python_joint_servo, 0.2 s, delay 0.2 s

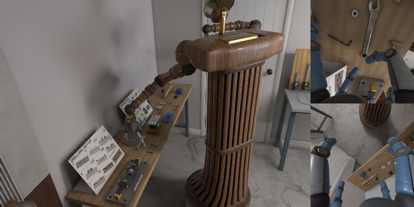R joints 62 104 -77 131 109 -90 25, 498 -231 531, 0 0 -100, 71 71 -1, 195, tips 0 -110 179, 109 0 179, 0 109 179, -109 0 179. L joints -1 62 115 114 -54 -82 -19, 286 632 93, 0 0 -100, 23 -97 0, 33, tips 0 26 163, 146 0 158, 0 -26 163, -146 0 158. Torso joints 526. Base. Camera -1193 1048 1195, 82 -35 -46, -43 -90 -8
right.servo_j([1.089, 1.821, -1.351, 2.286, 1.900, -1.572, 0.439])
right.gripper.move(0.195)
right.move_thumb(0.000, -0.110, 0.179)
right.move_index(0.109, 0.000, 0.179)
right.move_middle(0.000, 0.109, 0.179)
right.move_ring(-0.109, 0.000, 0.179)
left.servo_j([-0.021, 1.086, 2.002, 1.995, -0.947, -1.423, -0.328])
left.gripper.move(0.033)
left.move_thumb(0.000, 0.026, 0.163)
left.move_index(0.146, 0.000, 0.158)
left.move_middle(0.000, -0.026, 0.163)
left.move_ring(-0.146, 0.000, 0.158)
torso.move(0.526)
base.move(0.000, 0.000, 0.000)

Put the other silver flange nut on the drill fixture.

right.servo_j([1.091, 1.820, -1.351, 2.288, 1.900, -1.571, 0.439])
left.servo_j([-0.143, 1.198, 2.047, 1.939, -1.033, -1.300, 0.032])
left.move_ring(-0.145, 0.000, 0.157)
